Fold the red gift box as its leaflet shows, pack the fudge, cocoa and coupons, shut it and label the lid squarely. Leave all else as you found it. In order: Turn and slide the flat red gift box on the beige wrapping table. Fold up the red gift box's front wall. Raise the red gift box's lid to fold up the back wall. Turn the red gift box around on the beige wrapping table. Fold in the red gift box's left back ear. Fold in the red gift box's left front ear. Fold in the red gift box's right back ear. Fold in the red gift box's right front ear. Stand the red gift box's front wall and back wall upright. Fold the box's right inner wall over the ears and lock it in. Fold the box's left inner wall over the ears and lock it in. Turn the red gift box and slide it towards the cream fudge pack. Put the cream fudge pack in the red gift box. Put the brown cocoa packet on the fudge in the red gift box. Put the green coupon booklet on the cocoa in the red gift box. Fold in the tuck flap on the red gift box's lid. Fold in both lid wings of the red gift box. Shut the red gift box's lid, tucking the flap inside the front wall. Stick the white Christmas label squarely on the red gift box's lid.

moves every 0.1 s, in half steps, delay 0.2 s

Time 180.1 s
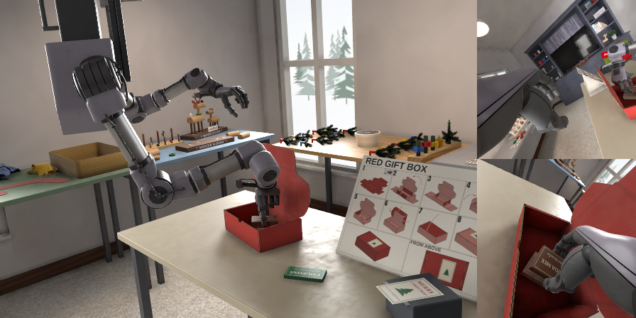C514 R508640601499600500504500600050t515511624i523576625m505576626r488542556l472539551e431596569 L495562711543581460441559555045t515483624i523423625m505423625r489460566l473463559e383556737

hold
hold
hold
Rt501510500i500496500m500495499r500501500l500501500
Rt500503500i500498500m500498500
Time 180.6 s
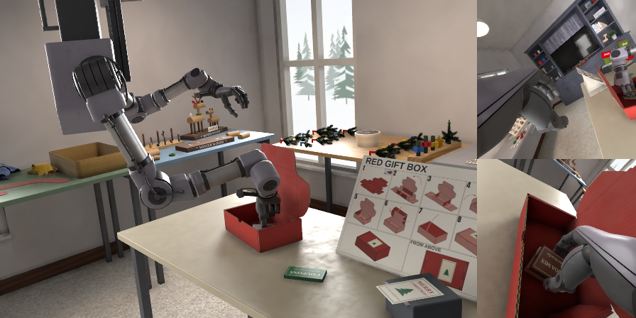C514 R508643601500600500504500600054t515509624i523578625m505578626r488542556l473539551e431596569 L495562711543581460441559555045t515483624i523423625m505423625r489460566l473463559e383556737

Rt500499500i500501500m500501500r500499500l500499500
Rr500499500l500499500
Ri500501500m500501500
Rt500499500i500501500m500501500
Rt500497500i500503500m500503500
Rt500493500i501508500m500509500r500499503l500499502
Rt500492500i501511500m500512500r500499505l500499505
Ri501510500m500510500r500499507l500499506
Rt500498500r500499506l500499505
Rt500501500r500500504l500500503
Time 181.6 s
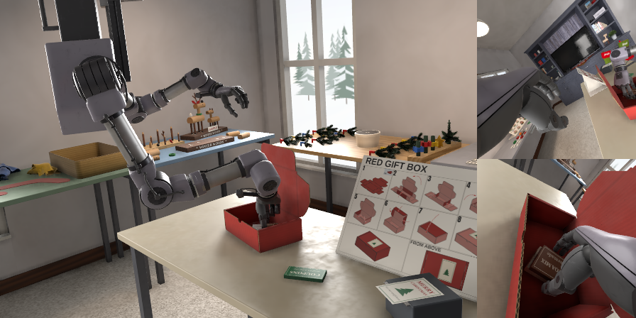C514 R508644601500600500504500600073t515501625i524589625m505590626r489540561l473538556e431596569 L495562711543581460441559555045t515483624i523423625m505423625r489460566l473463559e383556737

Rr500500502l500500502
Rr500500501
R500492500r500500501
R500456500
R502420498
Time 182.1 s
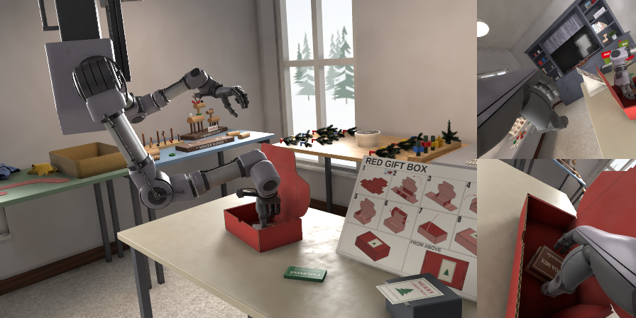C514 R508643601500600500504500600075t515502624i525591625m505591626r489540565l473538559e431596569 L495562711543581460441559555045t515483624i523423625m505423625r489460566l473463559e383556737

R506416483500502500500
R513432464500504500500
R521460435500508502500
R531482413500512502500
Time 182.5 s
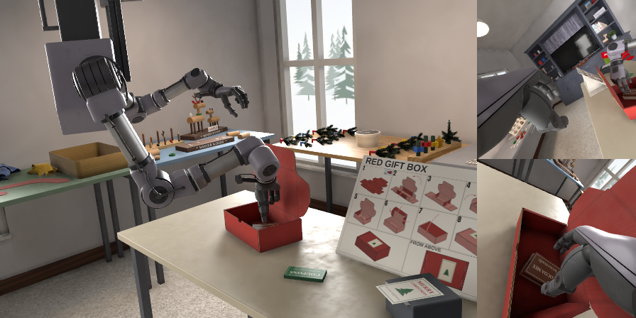C514 R509629599500600500505500600075t515502624i525591625m505591626r489540566l473538559e433595567 L495562711543581460441559555045t515483624i523423625m505423625r489460566l473463559e383556737

R533496403500516500500
R535500400500516500500
R535502400500514500500
R537500400500514500500
